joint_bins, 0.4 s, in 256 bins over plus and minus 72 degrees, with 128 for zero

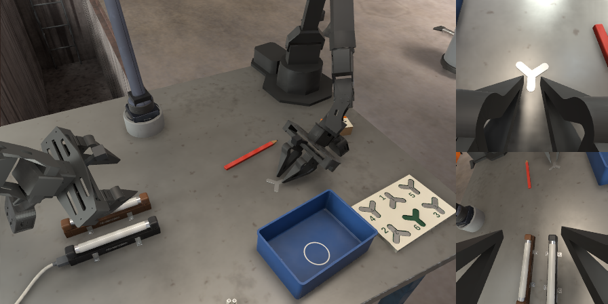R joints 32 4 109 50 66 106, 313 -142 168, -24 68 -70, 96 4 -29, 66. L joints 27 15 126 65 40 61, 346 191 15, -2 -64 -76, -100 6 -2, 19. Camera 740 -198 598, -62 38 -69, 52 85 0

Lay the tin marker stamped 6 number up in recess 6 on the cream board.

128 128 128 128 128 128 255 128 129 128 130 127 126 73
